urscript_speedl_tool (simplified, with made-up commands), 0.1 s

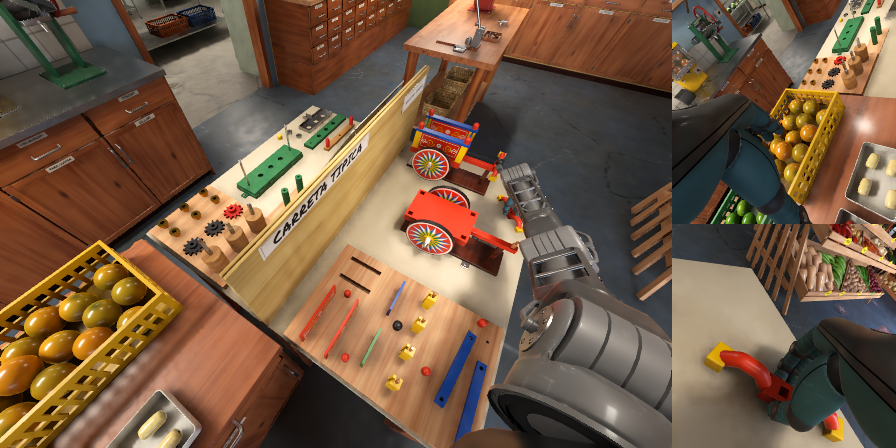R 655 739 580, -1 100 0, 100 1 5, 18, tips 15 30 124, 23 64 125, 7 64 125, -10 41 61. L -463 262 -193, 0 100 0, 33 0 -94, 96, tips 15 12 123, 21 -106 124, 4 -106 125, -13 -107 122. Base. Head -48 55. Camera 1603, 0 81 58, 100 0 0

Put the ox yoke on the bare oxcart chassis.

right: speedl(in_tool([-0.002, -0.003, -0.014, -0.01, 0.01, -0.04]), a=5)
right: rq_move(246)
right: set_thumb([0.000, 0.000, 0.000])
right: set_index([0.000, 0.000, 0.000])
right: set_middle([0.000, 0.000, 0.000])
right: set_ring([0.000, 0.000, 0.000])
left: speedl(in_tool([0.000, 0.000, 0.000, 0.00, 0.00, 0.00]), a=5)
left: rq_move(0)
left: set_thumb([0.000, 0.000, 0.000])
left: set_index([0.000, 0.000, 0.000])
left: set_middle([0.000, 0.000, 0.000])
left: set_ring([0.000, 0.000, 0.000])
set_base([0.000, 0.000, 0.00])
set_head([0.00, 0.00])
